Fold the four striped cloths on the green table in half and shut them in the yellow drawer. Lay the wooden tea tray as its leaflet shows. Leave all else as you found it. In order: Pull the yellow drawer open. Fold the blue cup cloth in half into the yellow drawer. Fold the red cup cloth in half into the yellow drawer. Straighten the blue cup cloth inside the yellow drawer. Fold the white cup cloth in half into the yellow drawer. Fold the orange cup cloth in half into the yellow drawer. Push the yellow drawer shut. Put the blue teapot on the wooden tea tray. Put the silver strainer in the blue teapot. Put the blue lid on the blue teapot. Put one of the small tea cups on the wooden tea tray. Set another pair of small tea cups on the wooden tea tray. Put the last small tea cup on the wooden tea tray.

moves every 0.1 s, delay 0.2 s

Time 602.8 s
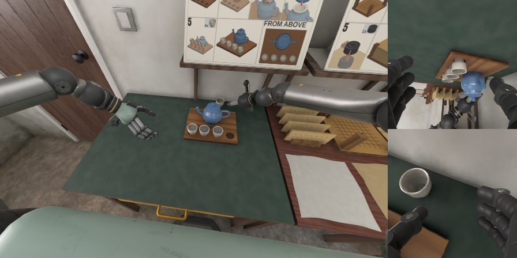C552 R561634406477570568594500533065t500458645i523540647m500541647r477540647e609551296 L455615349565575508488499599100t500560645i523442647m500442646r477442646e362548282

R482499505
R483498504
R483498503
R483499502
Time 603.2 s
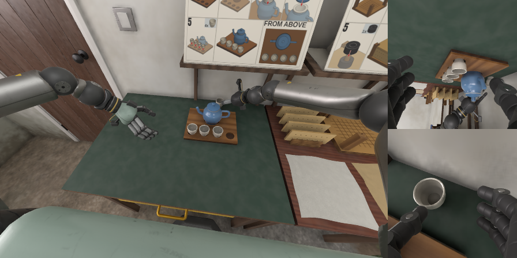C552 R553634410477570568594500533065t500458645i523540647m500541647r477540647e603552300 L455615349565575508488499599100t500560645i523442647m500442646r477442646e362548282

R484499502
R491499501
hold
hold
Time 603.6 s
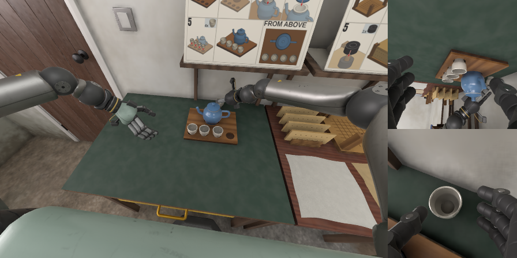C552 R545634412477570568594500533065t500458645i523540647m500541647r477540647e598552303 L455615349565575508488499599100t500560645i523442647m500442646r477442646e362548282

Ri500499500
R500501499
R499503501
R499504501
R499503501
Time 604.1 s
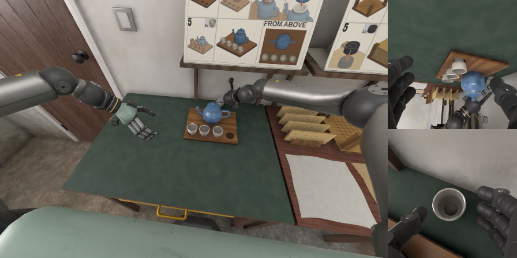C552 R544635412477570568594500533065t500458645i523540647m500541647r477540647e597552304 L455615349565575508488499599100t500560645i523442647m500442646r477442646e362548282

R499503501501500501500
R498503501
R498503501
R498503502
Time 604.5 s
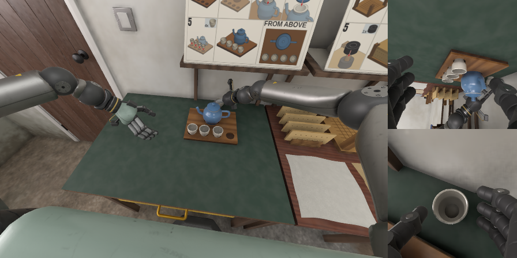C552 R543637413476569568594500533065t500458645i523540647m500541647r477540647e596554304 L455615349565575508488499599100t500560645i523442647m500442646r477442646e362548282

R499504502
R499504501
R499503501
R499502501
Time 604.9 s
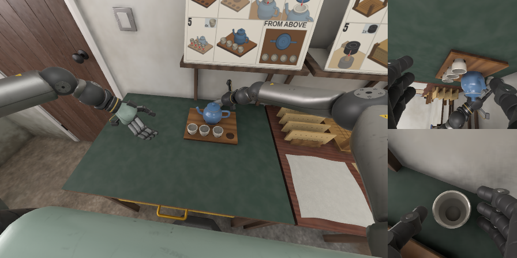C552 R542639414476569568594500533065t500458645i523540647m500541647r477540647e594556305 L455615349565575508488499599100t500560645i523442647m500442646r477442646e362548282

R499501500
hold
hold
hold
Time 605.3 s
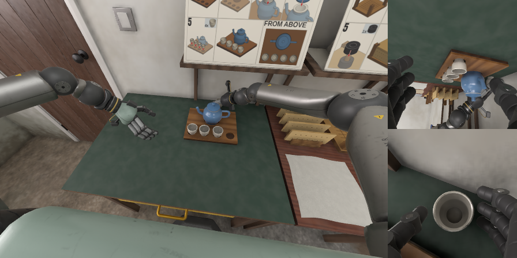C552 R542640415476569568594500533065t500458645i523540647m500541647r477540647e593557306 L455615349565575508488499599100t500560645i523442647m500442646r477442646e362548282

hold
hold
hold
R502499498
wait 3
Rt500504500i500496500m500497500r500497500
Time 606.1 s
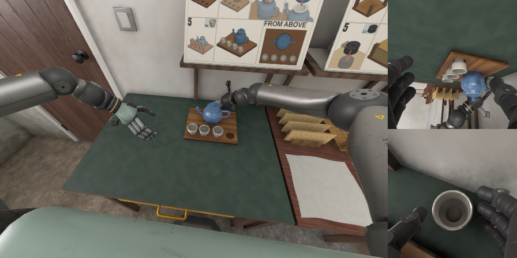C552 R542640415476569568594500533065t500458645i523540647m500541647r477540647e593557306 L455615349565575508488499599100t500560645i523442647m500442646r477442646e362548282

Rt500507500i500493500m500493500r500493500
Rt500510500i500490500m500490500r500490500
Rt500501500i500499500m500499500r500499500
Rt500505500i500498500m500498500r500498500
Rt500501500i500499500m500498500r500498500
Rt500505500i500495500m500495500r500495500
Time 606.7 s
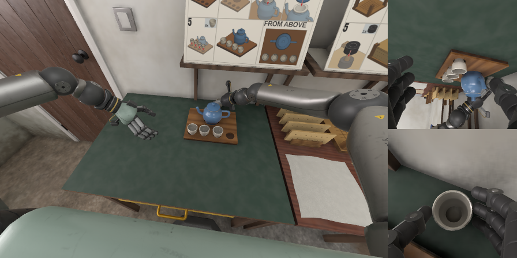C552 R542640415476569568594500533053t500464645i523534647m500535647r477535647e593557306 L455615349565575508488499599100t500560645i523442647m500442646r477442646e362548282

Rt500505500i500495500m500495500r500495500
Rt500501500i500499500m500499500r500499500
Rt500503499i500500499m500498499r500499499
Rt500506499i500499499m500496499r500498499
Rt500508498i500497499m500495499r500497499
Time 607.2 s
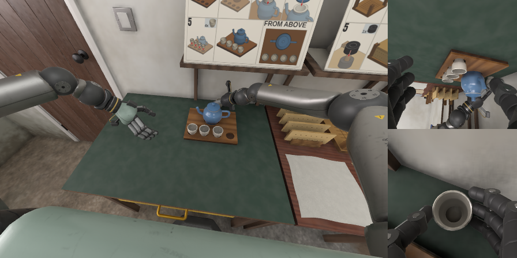C552 R542640415476569568594500533047t500467645i523530646m500533647r477530646e593557306 L455615349565575508488499599100t500560645i523442647m500442646r477442646e362548282

Rt500509499i500496500m500493499r500496500
Rr500497500
Rt500508499i500497500m500491499r500497500
Rm500490499r500496500
Rt500508498r500496499
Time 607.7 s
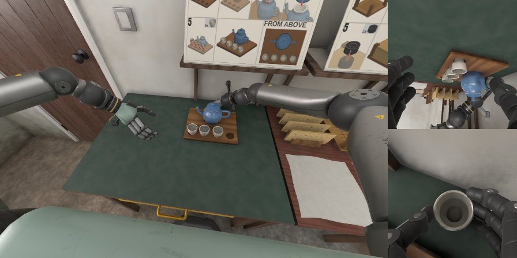C552 R542640415476569568594500533046t500469645i523526646m500533647r477528646e593557306 L455615349565575508488499599100t500560645i523442647m500442646r477442646e362548282

R502496498i500499500
R505491495
R508489493
R509491492
R511494492
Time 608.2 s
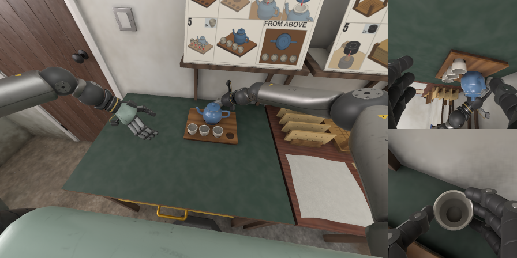C552 R543639414476569568594500533045t500469645i523525646m500533647r477528646e595556305 L455615349565575508488499599100t500560645i523442647m500442646r477442646e362548282

R513496492t500507498e508493496
R517497492e511494494
R518497492
R521499490t500508498
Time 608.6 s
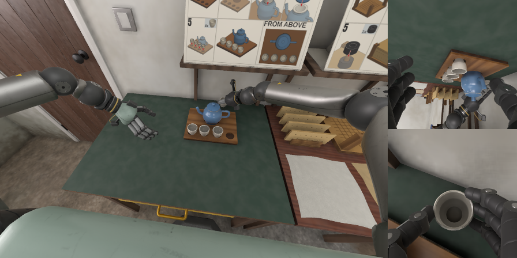C552 R547637411476569568594500533046t500469645i523525646m500533647r477528646e599553302 L455616349565575508488499599100t500560645i523442647m500442646r477442646e362548282

R521497490
R521498489
R521497489
R519497488
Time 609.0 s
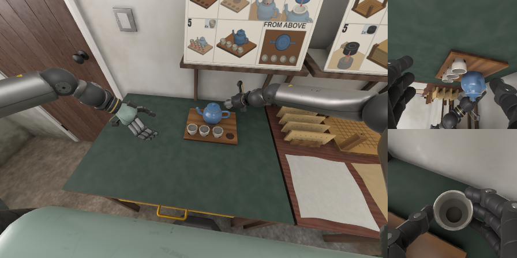C552 R555636407476569568594500533046t500469645i523525646m500532647r477527646e606552298 L455616349565575508488499599100t500560645i523442647m500442646r477442646e362548282

R517497486500499500500
R515497484
R515496481500499500500
R515496478500499500500
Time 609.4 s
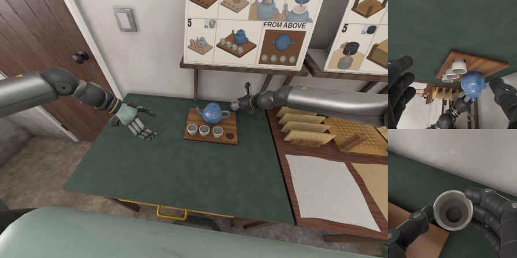C552 R563635402476569568594500533046t500469645i523525646m500532647r477528646e613550293 L454616349565575508488499599100t500560645i523442647m500442646r477442646e362548282

R514496476500499500500
R512496474500498500500
R511496474
R508496474
